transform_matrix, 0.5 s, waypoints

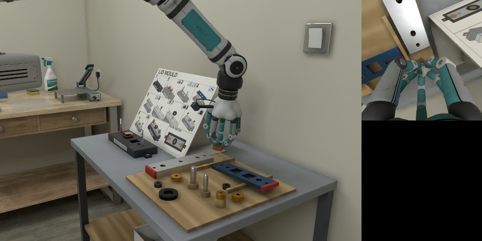R 586 -400 78, 8 15 -99, 98 -21 5, 24, tips 0 -20 146, 20 -6 146, 11 16 146, -13 16 146, -19 -4 145. Base. Camera -347 -787 413, 84 48 -26, 50 -87 1
matrix: 0.200 0.977 0.078 0.586 0.967 -0.210 0.145 -0.400 0.158 0.046 -0.986 0.078; gripper: 0.024; thumb: 0.000 -0.020 0.146; index: 0.020 -0.006 0.146; middle: 0.011 0.016 0.146; ring: -0.013 0.016 0.146; little: -0.019 -0.004 0.145
base: 0.000 0.000 0.000

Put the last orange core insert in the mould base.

matrix: 0.356 0.930 0.087 0.542 0.923 -0.365 0.124 -0.367 0.147 0.036 -0.989 0.135; gripper: 0.010; thumb: 0.000 -0.010 0.141; index: 0.009 -0.002 0.140; middle: 0.005 0.007 0.140; ring: -0.004 0.010 0.141; little: -0.011 -0.006 0.142
